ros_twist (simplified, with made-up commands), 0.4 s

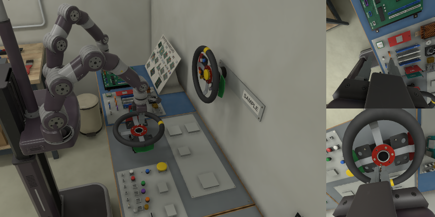R 456 -109 1033, 0 0 -100, 10 99 0, 7. L 333 393 1063, 1 0 -100, 87 -50 1, 46. Base. Camera 247 -1178 1951, 23 76 -61, 96 -28 2

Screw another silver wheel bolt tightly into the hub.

right_twist: {linear: {x: 0.027, y: 0.063, z: -0.077}, angular: {x: 0.00, y: 0.01, z: 0.19}}
right_gripper: {position: 0.000}
left_twist: {linear: {x: 0.000, y: 0.001, z: 0.000}, angular: {x: 0.00, y: 0.00, z: 0.00}}
left_gripper: {position: 0.046}
cmd_vel: {linear: {x: 0.000, y: 0.000}, angular: {z: 0.000}}
